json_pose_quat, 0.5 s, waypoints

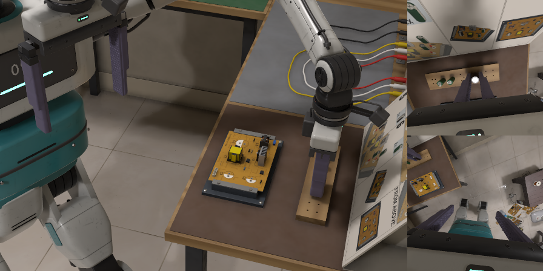R 305 5 317, 0 0 -100, 0 -100 0, 128. L 494 391 32, 0 0 -100, 48 -88 0, 23. Base. Camera 976 -418 877, -55 56 -62, 70 71 2
{"right": {"position": [0.305, 0.005, 0.317], "rotation": [0.000, 1.000, -0.001, -0.001], "gripper": 0.128}, "left": {"position": [0.494, 0.391, 0.032], "rotation": [0.000, -0.969, -0.248, -0.001], "gripper": 0.023}, "base": [0.000, 0.000, 0.000]}

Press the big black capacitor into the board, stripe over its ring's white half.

{"left": {"position": [0.492, 0.391, 0.050], "rotation": [0.001, -0.967, -0.256, -0.001], "gripper": 0.000}}
